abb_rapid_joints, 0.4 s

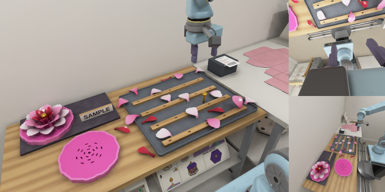R joints 16 2 18 110 -24 81 -22, 424 6 330, 0 0 -100, 1 -100 0, 68. Torso joints 530. Base. Camera -27 386 615, 74 -32 -59, -45 -89 -8
MoveAbsJ [16.4,1.5,17.8,110.2,-23.7,80.9,-21.9], vmax, fine, tool0;
g_MoveTo 67.5;
Set_torso [530.0];
Set_base [0.0,0.0,0.0];

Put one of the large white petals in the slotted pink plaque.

MoveAbsJ [15.9,9.5,17.4,110.9,-24.3,73.6,-21.4], vmax, fine, tool0;
g_MoveTo 60.0;
Set_base [0.0,-0.1,0.0];
